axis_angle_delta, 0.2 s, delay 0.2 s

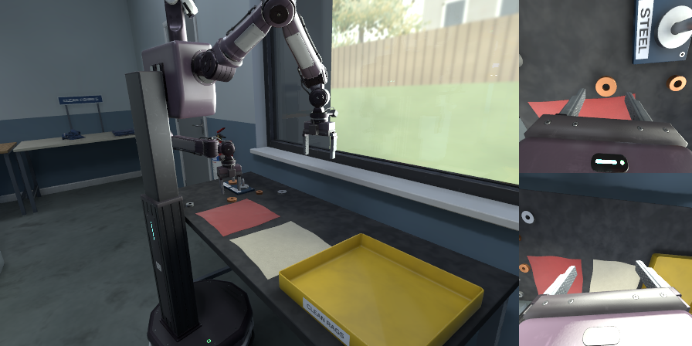R 326 -480 277, 0 0 -100, 0 -100 0, 110. L 221 -41 59, 0 0 -100, 94 -34 0, 73. Base. Camera -572 -1106 526, 65 70 -28, 72 -69 -5

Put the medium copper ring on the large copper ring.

right position: 0.0 0.0 0.0
left position: 0.2 0.0 -3.4; rotation: 0.62 0.73 -0.29 0.1; gripper: 3.4
base: 0.0 0.0 0.0
